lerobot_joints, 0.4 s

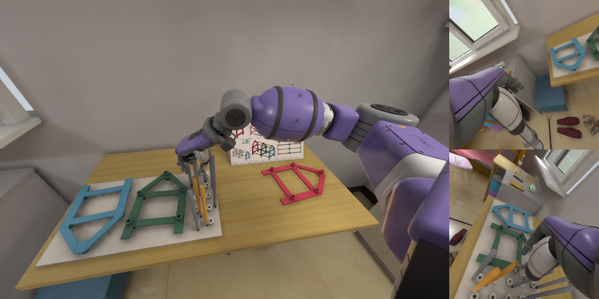R joints 93 65 -71 121 80 -57 8, 461 -155 258, 3 3 -100, 68 73 4, 11, tips 15 28 124, 15 65 126, 6 44 74, -10 40 66. L joints -1 60 72 125 83 -105 7, 295 456 366, 0 0 -100, -100 0 0, 96, tips 15 12 123, 21 -106 124, 4 -106 125, -13 -107 122. Torso joints 470. Base. Head -34 38. Camera 139 -48 591, 65 -44 -62, -56 -83 0
{"right_j1.pos": 93.2, "right_j2.pos": 65.0, "right_j3.pos": -70.7, "right_j4.pos": 120.6, "right_j5.pos": 79.9, "right_j6.pos": -57.1, "right_j7.pos": 8.3, "right_grip.pos": 12, "right_thumb_x.pos": 14.7, "right_thumb_y.pos": 28.0, "right_thumb_z.pos": 124.1, "right_index_x.pos": 15.1, "right_index_y.pos": 64.6, "right_index_z.pos": 125.5, "right_middle_x.pos": 6.3, "right_middle_y.pos": 43.5, "right_middle_z.pos": 74.2, "right_ring_x.pos": -10.1, "right_ring_y.pos": 40.2, "right_ring_z.pos": 66.0, "left_j1.pos": -1.4, "left_j2.pos": 60.4, "left_j3.pos": 71.7, "left_j4.pos": 125.3, "left_j5.pos": 83.0, "left_j6.pos": -105.1, "left_j7.pos": 7.2, "left_grip.pos": 100, "left_thumb_x.pos": 15.0, "left_thumb_y.pos": 12.0, "left_thumb_z.pos": 123.1, "left_index_x.pos": 21.1, "left_index_y.pos": -105.7, "left_index_z.pos": 124.2, "left_middle_x.pos": 4.0, "left_middle_y.pos": -106.2, "left_middle_z.pos": 125.3, "left_ring_x.pos": -12.6, "left_ring_y.pos": -106.9, "left_ring_z.pos": 121.5, "t1.pos": 470.1, "forward.pos": 0.0, "left.pos": 0.0, "turn_left.pos": 0.0, "pan.pos": -34.0, "tilt.pos": 38.0}

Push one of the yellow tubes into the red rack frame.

{"right_j1.pos": 89.1, "right_j2.pos": 65.0, "right_j3.pos": -72.2, "right_j4.pos": 120.2, "right_j5.pos": 76.0, "right_j6.pos": -53.3, "right_j7.pos": 8.1, "right_grip.pos": 12, "right_thumb_x.pos": 14.8, "right_thumb_y.pos": 27.8, "right_thumb_z.pos": 124.2, "right_index_x.pos": 14.8, "right_index_y.pos": 65.2, "right_index_z.pos": 125.6, "right_middle_x.pos": 6.3, "right_middle_y.pos": 43.4, "right_middle_z.pos": 74.2, "right_ring_x.pos": -10.1, "right_ring_y.pos": 40.2, "right_ring_z.pos": 66.1, "left_j1.pos": -1.4, "left_j2.pos": 60.4, "left_j3.pos": 71.7, "left_j4.pos": 125.3, "left_j5.pos": 83.0, "left_j6.pos": -105.1, "left_j7.pos": 7.2, "left_grip.pos": 100, "left_thumb_x.pos": 15.0, "left_thumb_y.pos": 12.0, "left_thumb_z.pos": 123.1, "left_index_x.pos": 21.1, "left_index_y.pos": -105.7, "left_index_z.pos": 124.2, "left_middle_x.pos": 4.0, "left_middle_y.pos": -106.2, "left_middle_z.pos": 125.3, "left_ring_x.pos": -12.6, "left_ring_y.pos": -106.9, "left_ring_z.pos": 121.5, "t1.pos": 470.1, "forward.pos": 0.0, "left.pos": -0.2, "turn_left.pos": 0.0, "pan.pos": -34.0, "tilt.pos": 38.0}
